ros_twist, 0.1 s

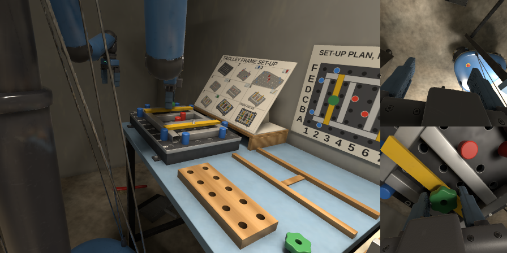R 430 43 105, 0 0 -100, -85 -53 0, 52. L 433 464 132, 0 0 -100, 0 -100 0, 94. Base. Camera -244 -519 331, 78 52 -34, 58 -81 9

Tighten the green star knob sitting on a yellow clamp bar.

right_twist: {linear: {x: -0.003, y: -0.004, z: 0.001}, angular: {x: 0.00, y: 0.00, z: 2.13}}
right_gripper: {position: 0.052}
left_twist: {linear: {x: 0.000, y: 0.000, z: 0.000}, angular: {x: 0.00, y: 0.00, z: 0.00}}
left_gripper: {position: 0.094}
cmd_vel: {linear: {x: 0.000, y: 0.000}, angular: {z: 0.00}}
